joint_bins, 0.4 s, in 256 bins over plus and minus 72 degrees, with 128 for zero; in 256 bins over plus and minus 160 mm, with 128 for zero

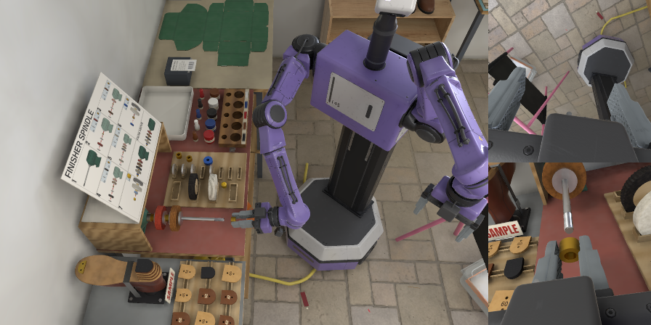R joints 85 -11 47 60 3 125 -89, 608 -91 99, 62 -74 -26, -77 -64 0, 23. L joints 162 -16 -48 88 60 -112 -8, 423 413 492, 0 0 -100, 0 -100 0, 94. Torso joints 793. Camera 1018 396 1347, -40 -42 -82, -69 73 -4

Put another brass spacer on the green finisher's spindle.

127 131 126 125 126 123 129 25 128 128 128 128 128 128 128 255 128
